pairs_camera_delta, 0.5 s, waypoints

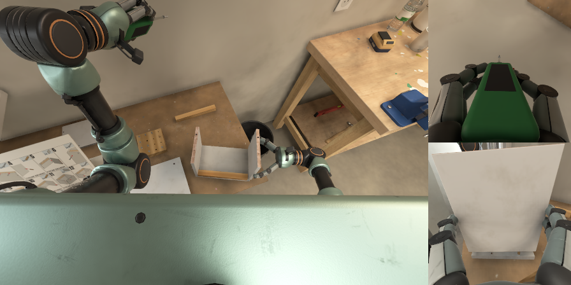R 164 55 714, -100 -4 1, 4 -90 43, 126, tips 0 -81 142, 12 80 142, -12 80 142. L -177 -287 426, 24 -60 76, -68 45 57, 35, tips 0 26 145, 12 -26 146, -12 -26 146. Base. Camera 786, 0 -42 -91

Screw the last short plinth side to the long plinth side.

R: position x=+0 y=+1 z=+1 rotation rx=+0.1 ry=+0.0 rz=+0.0 thumb thumb_x=+0 thumb_y=+43 thumb_z=+8 index index_x=+0 index_y=-35 index_z=+8 middle middle_x=+0 middle_y=-29 middle_z=+8 | L: position x=+0 y=+0 z=-1 rotation rx=-0.1 ry=-0.1 rz=+0.0 grip=-15 thumb thumb_x=+0 thumb_y=-42 thumb_z=-23 index index_x=+0 index_y=+32 index_z=-12 middle middle_x=+0 middle_y=+37 middle_z=-19 | base forward=+0 left=+0 turn_left=+0.0
